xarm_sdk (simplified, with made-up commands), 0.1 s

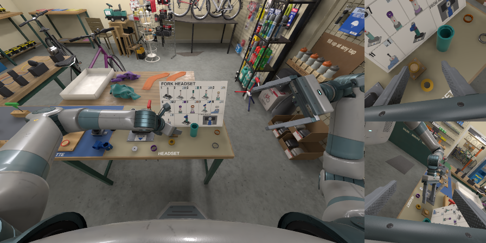R 432 -274 390, -9 96 -27, 89 20 40, 128. L 537 46 128, 46 -33 -82, -58 -81 1, 73. Base. Head 0 50. Camera 132 -1 676, 64 0 -77, 0 -100 0
right.set_servo_cartesian([431.7, -273.5, 389.8, 123.7, -61.1, 155.0])
right.set_gripper_position(850)
left.set_servo_cartesian([537.4, 46.1, 127.6, 179.6, -34.7, -35.4])
left.set_gripper_position(486)
base.move(0.0, 0.0, 0.0)
head.move(0.0, 49.9)

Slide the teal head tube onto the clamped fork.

right.set_servo_cartesian([431.7, -273.8, 389.7, 123.6, -61.0, 155.1])
left.set_servo_cartesian([554.2, -20.1, 129.2, 179.7, -34.6, -39.4])
base.move(0.1, 0.0, 0.0)
